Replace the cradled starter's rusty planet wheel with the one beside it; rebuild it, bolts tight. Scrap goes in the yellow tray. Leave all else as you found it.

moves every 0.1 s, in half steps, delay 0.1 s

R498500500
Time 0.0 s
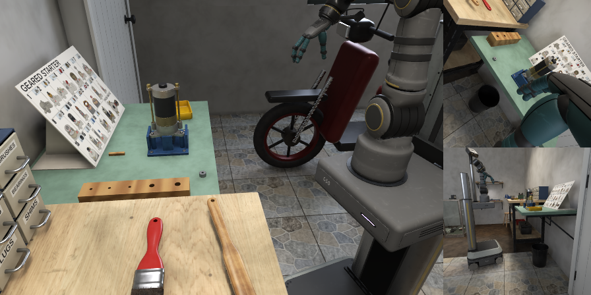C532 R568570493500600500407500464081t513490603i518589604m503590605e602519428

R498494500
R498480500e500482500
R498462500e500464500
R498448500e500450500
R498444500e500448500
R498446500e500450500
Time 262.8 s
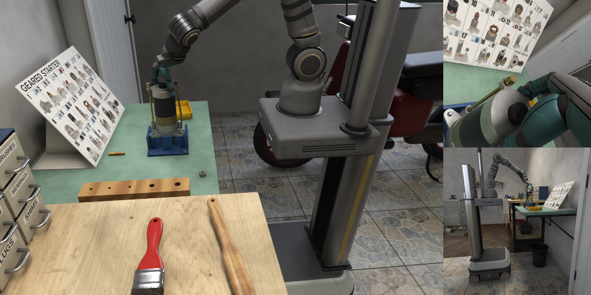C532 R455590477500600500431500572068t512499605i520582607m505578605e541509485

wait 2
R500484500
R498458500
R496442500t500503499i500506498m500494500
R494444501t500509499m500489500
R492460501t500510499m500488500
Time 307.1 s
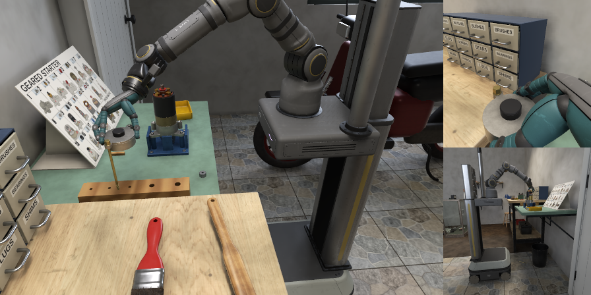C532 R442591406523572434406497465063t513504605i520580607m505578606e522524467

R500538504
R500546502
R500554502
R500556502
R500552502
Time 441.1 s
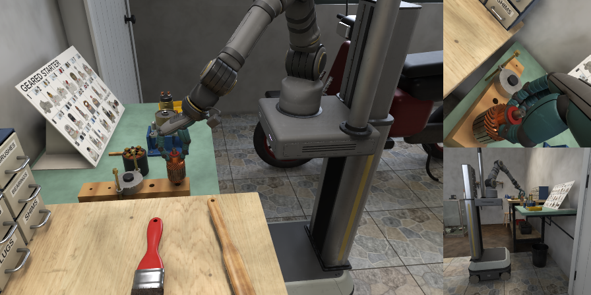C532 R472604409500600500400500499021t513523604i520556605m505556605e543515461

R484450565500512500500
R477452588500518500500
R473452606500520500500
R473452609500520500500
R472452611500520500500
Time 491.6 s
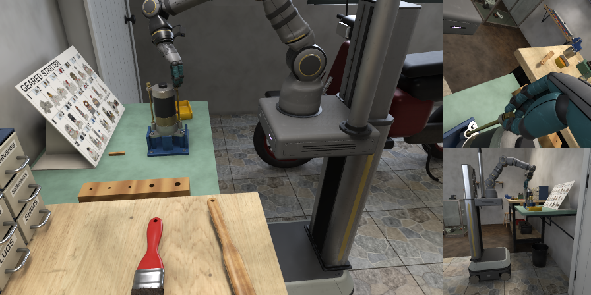C532 R465585478500600500533500406002t511532604i520549605m506546604e527516489

R502500500498638500500
R502500500500638500500
R502500498500632500500
R500500498500616500500
R500500498500600500500
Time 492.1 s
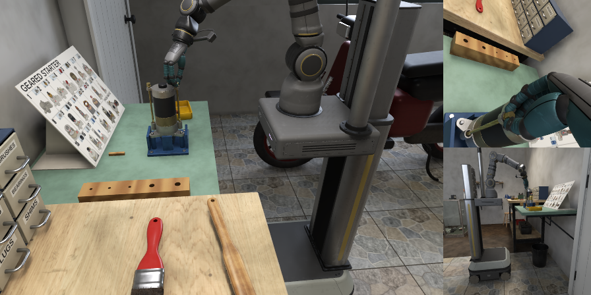C532 R465585478501600500432500426002t511532604i520549605m506546604e551506489

R500500498502588500500
R498500498502582502500
R498500496500576502500
R498500496500574502500
R498502496500576500500t505513496i499493498
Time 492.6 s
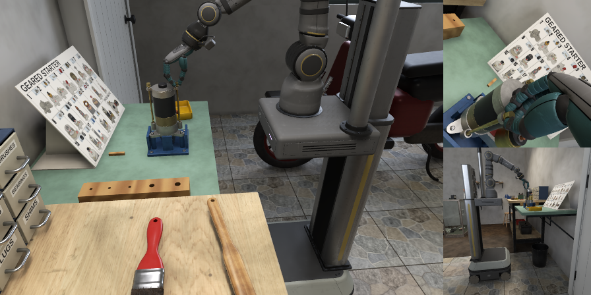C532 R466585478501600500401501490002t511533604i520549605m505546604e562505489

R496502498502584500500
R496500498502592500500
R494500499502604500500
R494500499502620502500
R492500499502630502500i497492497
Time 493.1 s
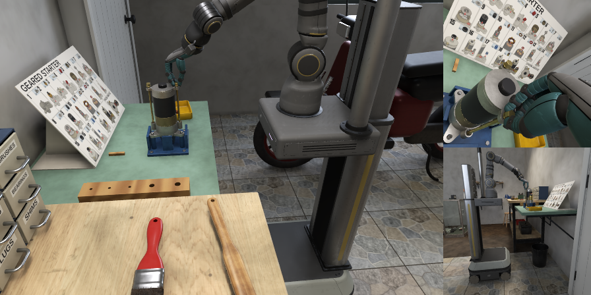C532 R466585478501600499417501555001t512534604i521549605m505545604e558505486

R494500499502636500500
R494500501500638500500
R494500501500638500500
R496500503502638500500
R496500503500638498500i499492497
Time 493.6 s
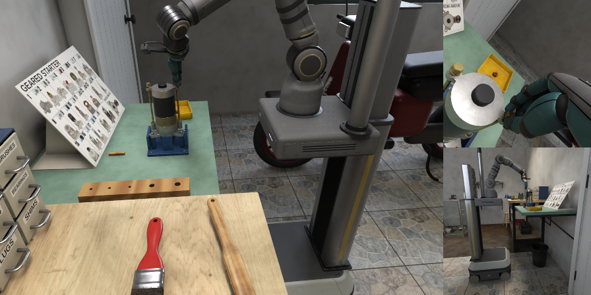C532 R466585478499600499507501600001t511533604i520549605m505544604e534512484

R498500504500608498500t503506498i499496499m500500499
R497500506500562498500t500499500i499500500m500501500
Ri500501500
Rt500498500i500502500m500502500
Rt501498500i500503500m500503500
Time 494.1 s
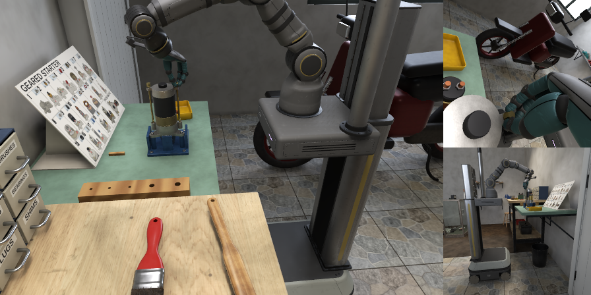C532 R466585478500600500570500571003t511531605i519550605m505544604e521520483

R498500504t501497500i500504500m500505501
Rt501496500m500506501
Ri500501500
Ri500498500m500502500
hold
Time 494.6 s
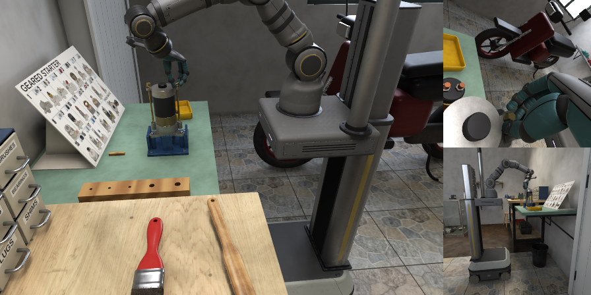C532 R465585478500600500570500571011t511528604i520554605m505550604e521521483

R498500502500470500500t502498500m500499500
R498500502500422500500
R500498500500382500500t502497500
R502498500502366502500t501498500
R502498500502362502500t500499500
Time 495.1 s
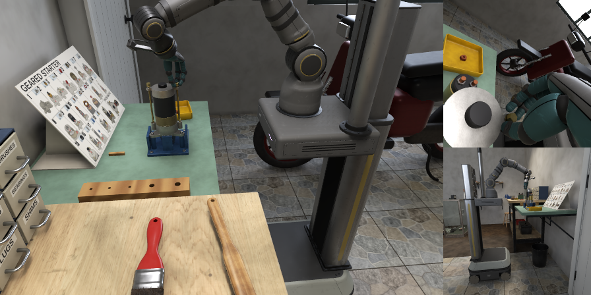C532 R465585478500600499538501593012t512527604i520552605m505550604e527516482

R500498500500362500500t499500500
R500498502500364500500m500501500
R500498500500364500500t500500501
R496500498500372500500i501500500
R498500498500386500500t501500500m500501500
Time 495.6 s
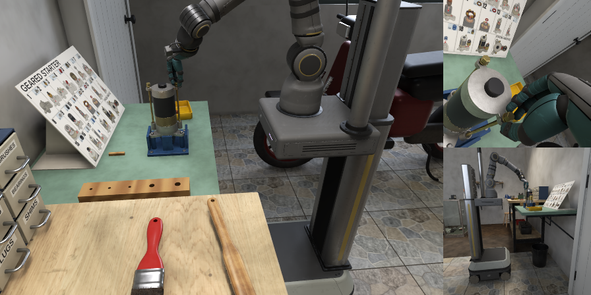C532 R466585478500600499436500576013t512526604i519552605m505551604e552506485

R500500500500398500500m500501501
R498500502500408502500
R496500502500418502500
R496500503500424502500
R498500504500424500500
